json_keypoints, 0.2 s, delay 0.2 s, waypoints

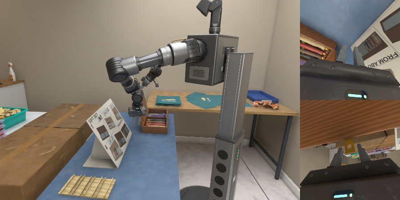R 605 68 274, 52 37 -77, -57 82 0, 44. L 413 298 114, 19 -12 -97, 54 84 0, 21. Base. Camera -435 1177 622, 62 -74 -27, -77 -64 1
{"right": {"points": [542.1, 23.6, 366.1, 623.5, 41.5, 274.0, 586.6, 94.0, 274.0]}, "left": {"points": [390.4, 313.1, 231.1, 424.1, 315.6, 114.2, 401.8, 280.8, 114.3]}, "base": [0.0, 0.0, 0.000]}

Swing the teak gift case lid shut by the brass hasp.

{"right": {"points": [542.1, 23.2, 366.7, 623.0, 41.7, 274.6, 587.0, 92.9, 274.5]}}
